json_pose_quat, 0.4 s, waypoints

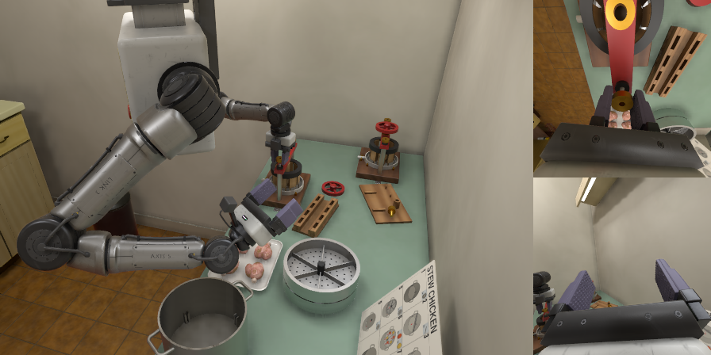R 199 -324 1256, 82 28 49, 28 -96 9, 94. L 356 211 1030, 0 0 -100, 73 -68 0, 29. Base. Camera -6 -991 1757, 21 81 -54, 97 -25 0
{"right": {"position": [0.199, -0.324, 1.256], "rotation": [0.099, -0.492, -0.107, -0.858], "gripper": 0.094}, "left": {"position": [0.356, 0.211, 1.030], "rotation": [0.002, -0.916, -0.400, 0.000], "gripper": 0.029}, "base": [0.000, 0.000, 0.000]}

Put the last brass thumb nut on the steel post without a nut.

{"left": {"position": [0.357, 0.210, 1.022], "gripper": 0.000}}
